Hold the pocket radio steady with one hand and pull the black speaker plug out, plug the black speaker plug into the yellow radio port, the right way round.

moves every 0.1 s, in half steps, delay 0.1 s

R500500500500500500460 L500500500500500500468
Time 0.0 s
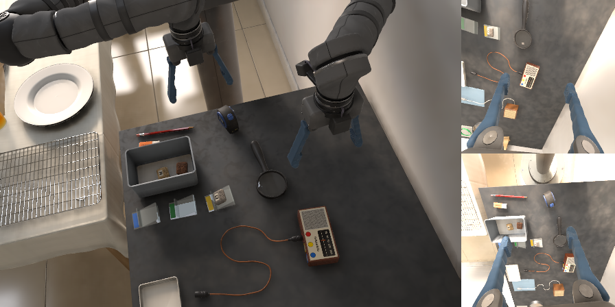C557 R462689416500600500595500532124e380632406 L529689368500600500595500530124e557642444

R507504487499504498460 L498514497
R519512465499512496460 L497534492497502500500
R537522436500524493500 L493562485494506499500
R552534410500534487460 L491588479492508499500
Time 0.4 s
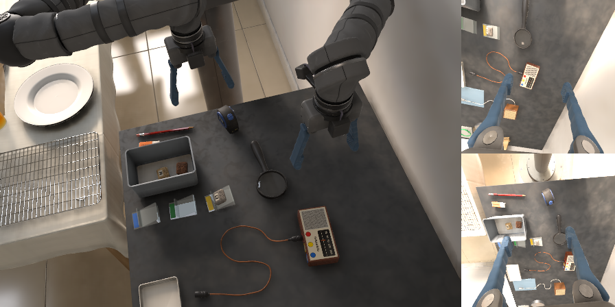C557 R464690413501600500596499528111e380632405 L529692367500600499596500529098e557643444

R561542393501542484460 L489606476492510499500
R565546385499546483460 L488618474489512499500
R569548382501550482460 L488620474489512499500
R570550381500552480460 L492622476488512497500
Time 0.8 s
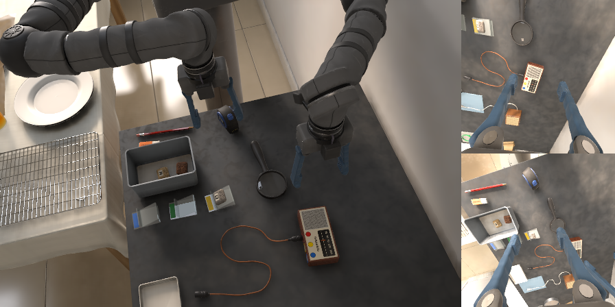C557 R474696396509600500599491506082e384638403 L527709363501600495597501524092e556654444

R570554381501556479460e541566488 L493622478486514498500
R571558383503558478478e544572492 L494622479485514497500
R571560385506560475500 L497610482485514497500
R571564388509562476500 L496594485488512497500
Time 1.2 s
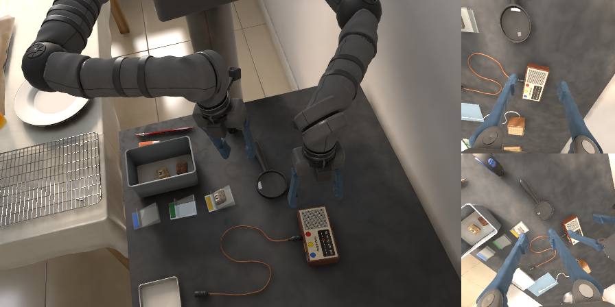C557 R486706375521598498594479471033e393650401 L526731359502599487599500516092e555669446

R567564393511564474500 L498566491490510497500
R566566402512564473500 L501538494
R562568413515564471500
R558568421518564471500
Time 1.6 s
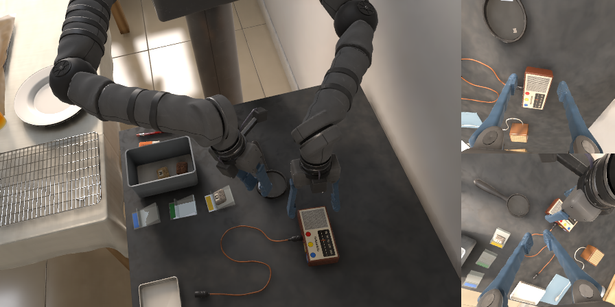C557 R497717358533594496574471439025e402661401 L526739358502599483599500511092e555673447

R553570432521564471500
R551570441521564471500
R545570453523564470500
R539570462525562471500
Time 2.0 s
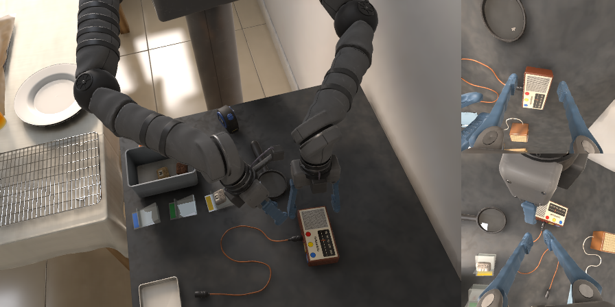C557 R505728348545589493544472415025e410672404 L526739358502599483599500511092e555674447

R532564473525556473500
R527554482522546476500
R517538489517532482500
Re503532513
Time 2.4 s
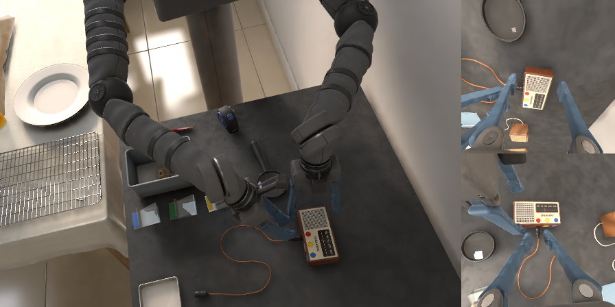C557 R509737345554583491515480403025e412681407 L526739358502599483599500511092e555674447

R503508498504508495500
hold
hold
hold
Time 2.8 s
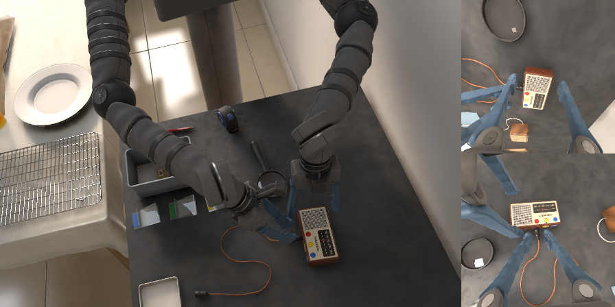C557 R510738344556582491512481402025e413683408 L526739358502599483599500511092e555674447

R507518500 L500516497
R514534499 L500534497
R520546497 L501548494
R519548495 L501548494
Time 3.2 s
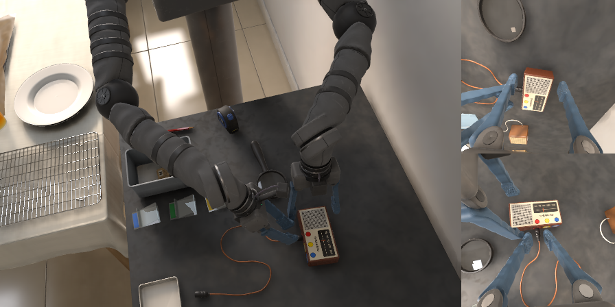C557 R511741344556582491512481402025e414684408 L526742358502599483599500511092e554674447

R518542497500502500500 L501542494
R513534497 L499532496
L500522497
R504510499
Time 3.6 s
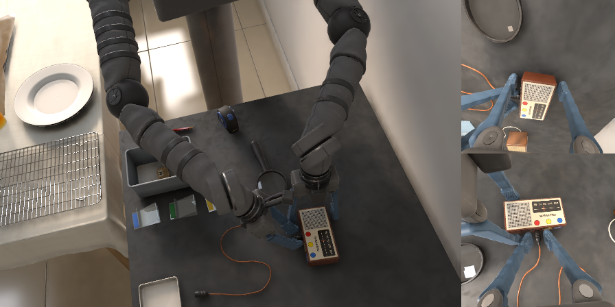C557 R514748344556582491511482402025e419686410 L526749357502599483599500511092e551677447

hold
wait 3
R500500500500500500475 L500500500500500500460
R500502500 L500500500500500500460
L500500500500500500460
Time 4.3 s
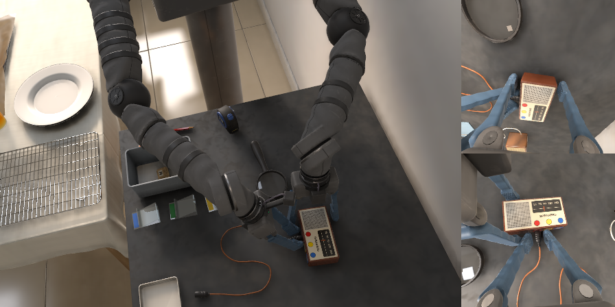C557 R514748344556582490511481402025e420686410 L526750357502599483599500511092e551678447

hold
L500498500500500500460
L500498500500500500490
L500498500500500500490
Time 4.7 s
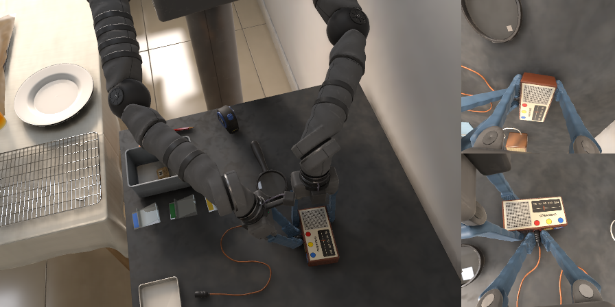C557 R514749344556582490511481402012e420686410 L526750357502599483599500511071e551678447

L500498500500500500490
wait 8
R494500499 L504498499500498500500
R489500499 L508498501
R483500498 L507498500
R478500497 L506498501
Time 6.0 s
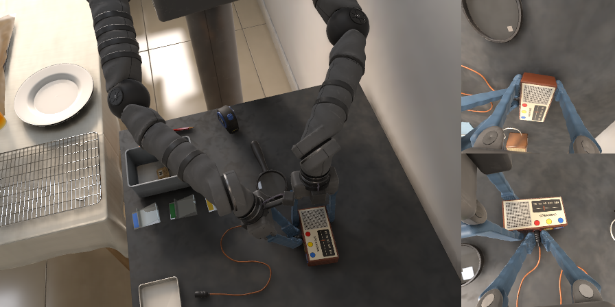C557 R514749344556582491511481402012e420687410 L525750357501599483599500511071e551678447

R475502497 L504500499499498498500
R475502497 L504500499
hold
hold
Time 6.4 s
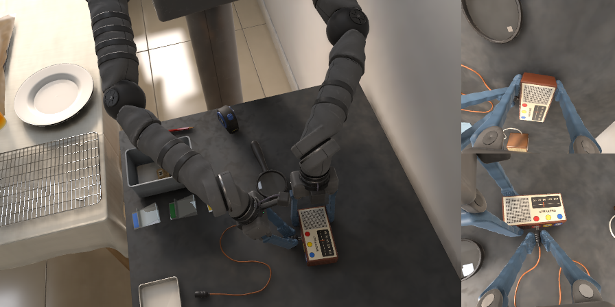C557 R510749343556582490511481402012e416687410 L526750357502599483599500511071e551678447

hold
hold
R499498488 L500498500498500501510
R499498478 L500498500498500501509
R501498469 L500498500
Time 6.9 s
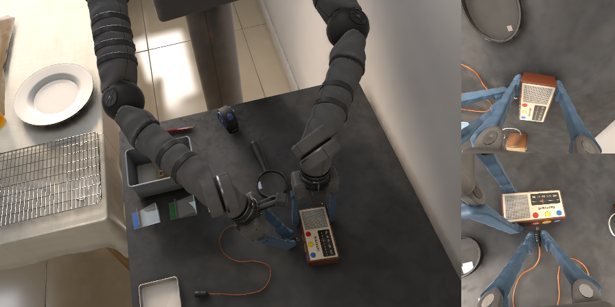C557 R510749342556582491511481402012e417687410 L526750357502599483599500512071e551678447

R503500468 L499498498
R504502472 L501498489
R505500481 L501498479
R507500490 L503498470
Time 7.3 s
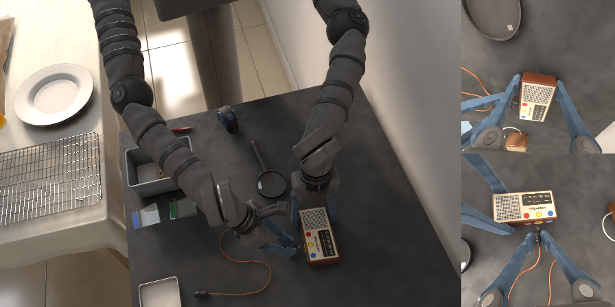C557 R510749338556582491511482402012e423684409 L526749356502598483599500512080e551678447

R509500496 L504500469
R507500500 L505500474
L503502480
hold
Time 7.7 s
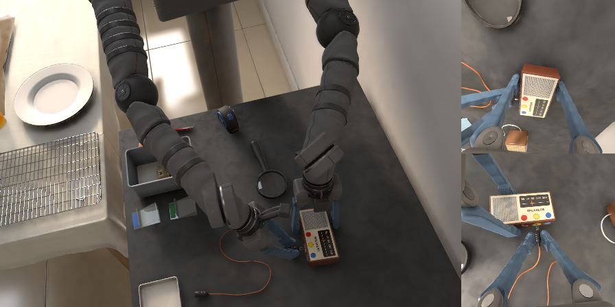C557 R512749337556582491511481402012e426682409 L526749351501599483599501511080e543675443

L501500494
hold
hold
hold
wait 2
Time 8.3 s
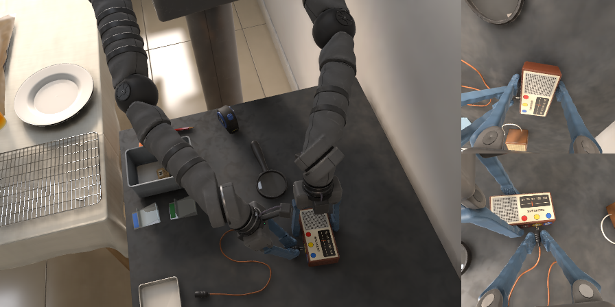C557 R512749337556582491511481402012e426682409 L526749350502598483599500512080e542675443

L500502500
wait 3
L500500500500500500460
L500500500500500500460
L500500500500500500460
hold
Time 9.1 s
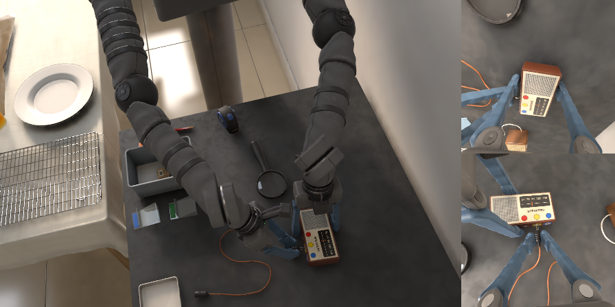C557 R512749337556582491511481402012e426682409 L526750350502598483599500512078e542675443

L500500500500500500460
L500500500502500499490
L500500500500500500490
L500500500500500500490
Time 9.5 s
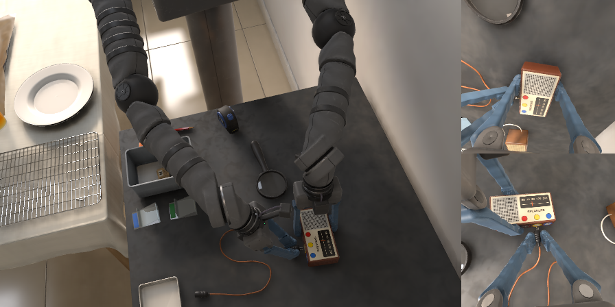C557 R512749337556582491511481402012e426682409 L526750350502598483599500511071e542675443

hold
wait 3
R500500497
R502500496
R505498496
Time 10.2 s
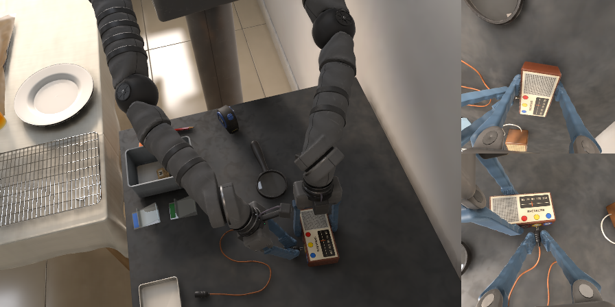C557 R512749337556582491511481402012e427682409 L526750350502598483599500511071e542675443

hold
R508500501
R510502500
R508502501
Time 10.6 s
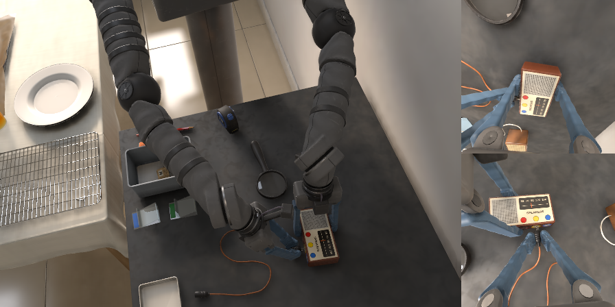C557 R513749337556582491511481402012e428681410 L527750350502598483599500512071e542675443

R506500501 L500500500
hold
hold
hold
R511500501 L492500499500504500500
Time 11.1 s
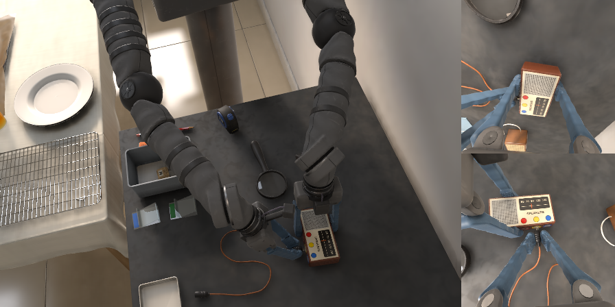C557 R513749337556582491511481402012e429681410 L527750350502598483599500512071e542675443

R520498503 L486500498500506500500
R525498506 L483500498501508502500
R526498505 L479500499500508503500
R526498505 L476500498
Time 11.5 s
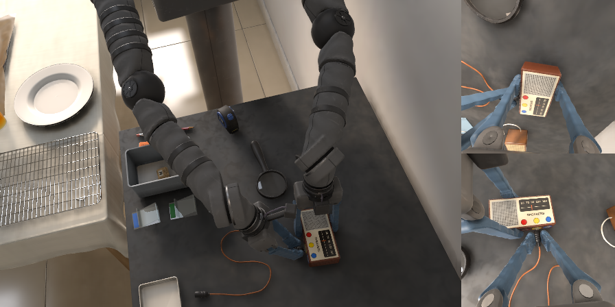C557 R514749337555583490511481402012e431680410 L527750350502598483599500512071e541675443

R525498503 L474500499500510503500
R520498507
R519498511
R519498511
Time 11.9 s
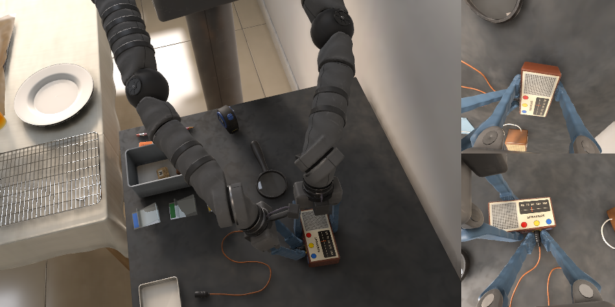C557 R515749336555583490511481402012e432680410 L527750350502598483599500511071e541675443

R519498508
hold
hold
hold
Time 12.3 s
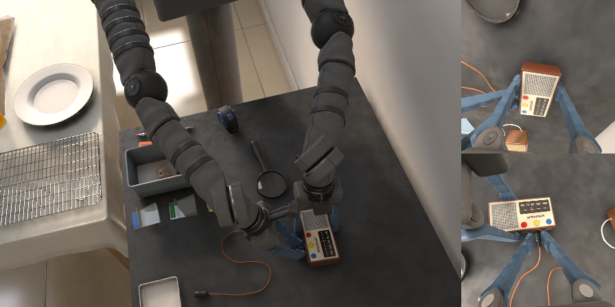C557 R515749336555583490510481402012e432680410 L527750350502598483599500511071e541675443

hold
R509498506 L484500499500504503500
R501500502 L493500500500502500500
R496500501 L498500501
R493500500 L501500502500500500500
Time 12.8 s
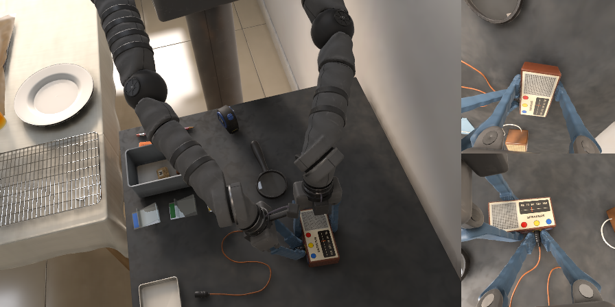C557 R515749336555583490511481402012e431680410 L526750350502598483599500511071e541675443

hold
hold
hold
hold
R500500500500500500513 L504500499500498500521
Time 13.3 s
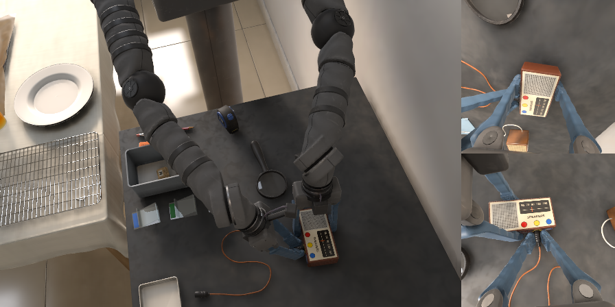C557 R515749337556582491511481402012e430681410 L526750350502598483599500511071e541675443

R503500500
R504500502
L503500500
R503500500 L500500500500500500500
hold
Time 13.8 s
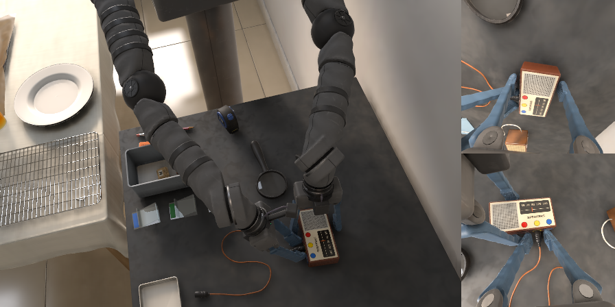C557 R515749337556582490511481402025e431681410 L527750350502598483599500512092e541675443

hold
hold
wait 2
R491476502 L500476503
R480448503 L498448507
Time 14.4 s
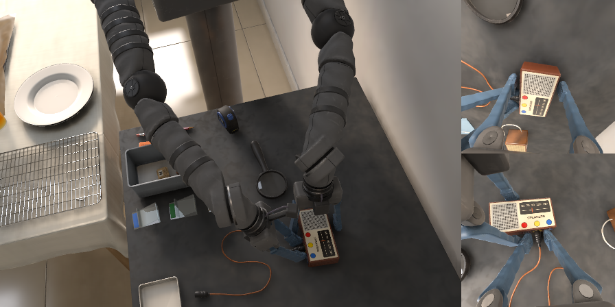C557 R515749337556582491511481402025e431681410 L527750350502599483599500511092e542675443

R464412505 L499408511
R453388508 L498380514e552452503
R447374510 L499364516
R450378510e419464479 L499366516
